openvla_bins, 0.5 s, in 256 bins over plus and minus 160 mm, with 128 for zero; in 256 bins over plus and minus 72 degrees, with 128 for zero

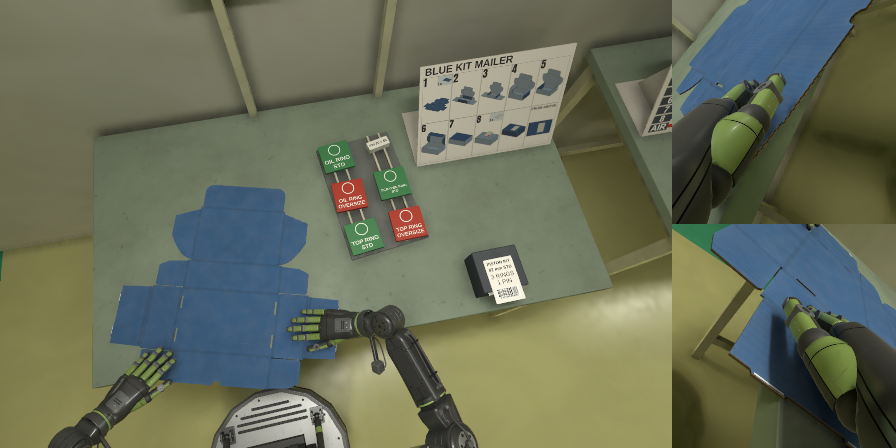R -21 299 1143, -20 32 92, -98 -6 -19, 30, tips 55 104 74, 27 143 98, 4 154 101, -17 145 98, -40 121 87. L -471 424 1089, 10 17 98, -54 84 -9, 26, tips 55 -104 75, 27 -141 99, 6 -148 107, -18 -147 95, -39 -121 88. Base. Camera 1945, 0 -34 -94

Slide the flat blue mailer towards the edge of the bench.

128 128 128 128 128 128 39 128 128 128 127 130 126 128 128 128 128 128 128 128 129 127 102 65 146 130 140 156 74 128 128 128 129 126 126 127 121 121 128 128 128 128 128 128 128 128 128
